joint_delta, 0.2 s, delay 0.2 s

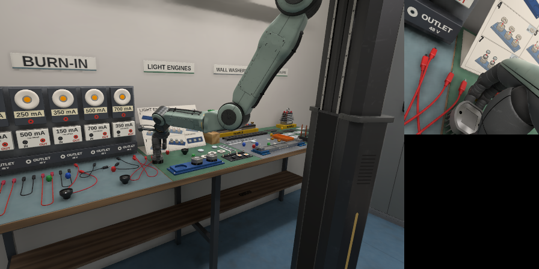R joints 33 21 70 -29 -66 53, 559 -405 837, 0 0 -100, 17 -98 0, 47, tips 19 22 148, 31 88 150, 8 88 150, -13 49 79. Torso joints 750. Base. Camera 400 723 1233, -6 -97 -24, -100 6 2

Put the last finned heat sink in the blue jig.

R500500501500500500483t501520496i499490498m500490497r500500494 B500500500
